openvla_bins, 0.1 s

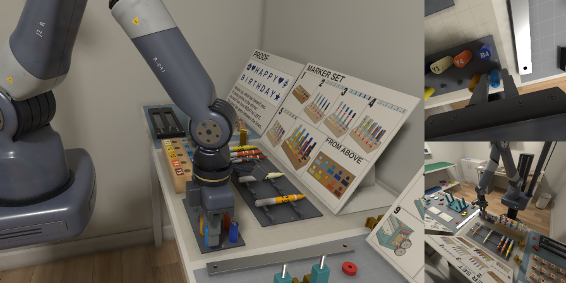R -3 175 609, -3 92 40, 29 39 -87, 26. Base. Camera 441, 2 -91 -41

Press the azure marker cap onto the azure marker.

128 128 128 128 128 128 61 128 128 128
